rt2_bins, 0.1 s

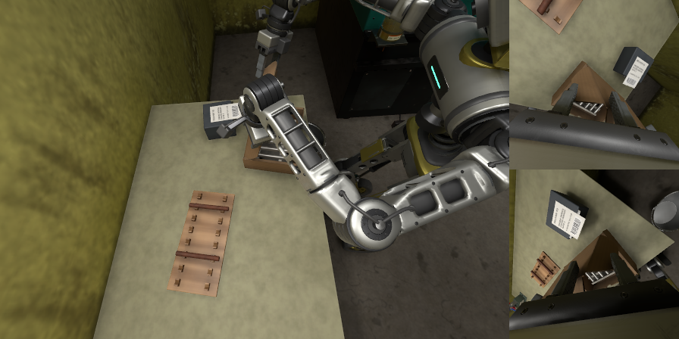R 525 -145 214, 27 23 -94, -54 -77 -34, 59. L 548 105 214, 23 -27 -94, 40 -85 34, 58. Base. Camera 462 485 723, 11 -47 -88, -99 -10 -7

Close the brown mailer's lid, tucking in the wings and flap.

0 126 134 126 128 127 127 119 124 123 126 128 127 127 120 128 128 128
